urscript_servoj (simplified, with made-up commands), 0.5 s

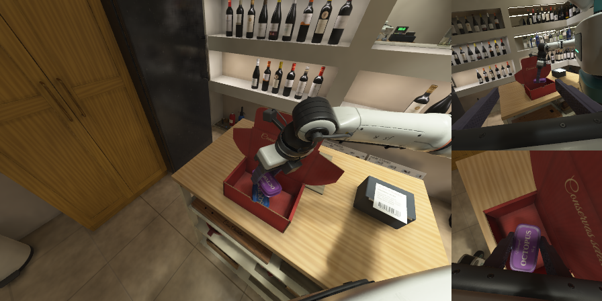R joints 87 60 -84 131 -104 85 61, 417 -212 119, 29 5 -95, 17 -99 0, 57. L joints -30 40 64 123 -37 87 -56, 276 300 305, 38 -92 -7, -93 -38 -5, 128. Torso joints 387. Base. Head -14 42. Camera 152 -20 503, 72 -18 -67, -24 -97 0
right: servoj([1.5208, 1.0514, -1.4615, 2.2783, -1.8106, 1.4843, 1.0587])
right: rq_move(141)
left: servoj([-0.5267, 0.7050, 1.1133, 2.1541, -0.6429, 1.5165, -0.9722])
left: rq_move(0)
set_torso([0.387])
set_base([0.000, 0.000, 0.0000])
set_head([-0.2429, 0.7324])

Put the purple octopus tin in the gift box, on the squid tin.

right: servoj([1.5076, 1.0515, -1.4682, 2.2735, -1.8359, 1.4692, 1.0438])
right: rq_move(167)
set_base([0.000, 0.000, 0.0002])
